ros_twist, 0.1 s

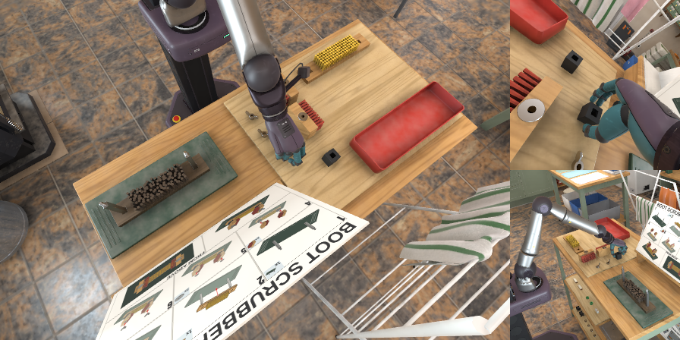R 618 -12 39, 0 -1 -100, 100 0 0, 44, tips 15 17 124, 24 76 125, 6 76 125, -10 41 64, -22 39 57. Base. Camera 783 -242 660, -26 19 -95, 57 82 1

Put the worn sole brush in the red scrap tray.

twist: {linear: {x: 0.000, y: 0.000, z: 0.000}, angular: {x: 0.00, y: 0.00, z: 0.00}}
gripper: {position: 0.044}
thumb: {thumb_x: 0.000, thumb_y: 0.000, thumb_z: 0.000}
index: {index_x: 0.000, index_y: 0.000, index_z: 0.000}
middle: {middle_x: 0.000, middle_y: 0.000, middle_z: 0.000}
ring: {ring_x: 0.001, ring_y: -0.002, ring_z: 0.015}
little: {little_x: 0.000, little_y: 0.000, little_z: 0.000}
cmd_vel: {linear: {x: 0.000, y: 0.000}, angular: {z: 0.00}}
